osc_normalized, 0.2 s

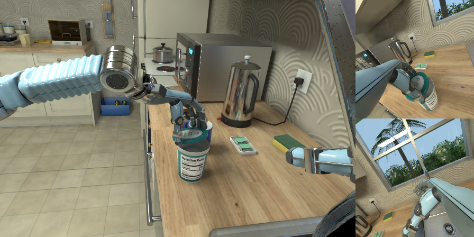R 471 -282 328, 72 52 -45, 58 -81 -1, 108, tips 16 23 126, 25 155 127, 7 155 127, -11 156 122, -28 156 103. L 678 39 144, -6 -25 -97, -99 9 4, 91, tips 20 -51 131, 25 -158 127, 6 -159 126, -11 -156 122, -28 -156 103. Camera 240 -226 438, 74 50 -45, 58 -81 5

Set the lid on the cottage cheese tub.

[0.001, 0.001, 0.000, 0.000, 0.000, 0.001, -1.00, 0.000, 0.000, 0.000, 0.000, 0.000, 0.000, 0.000, 0.000, 0.000, 0.000, 0.000, 0.000, 0.000, 0.000, 0.000, 0.002, -0.026, -0.051, 0.040, -0.013, 0.000, -0.42, 0.000, 0.000, 0.000, 0.000, 0.000, 0.000, 0.000, 0.000, 0.000, 0.000, 0.000, 0.000, 0.000, 0.000, 0.000]
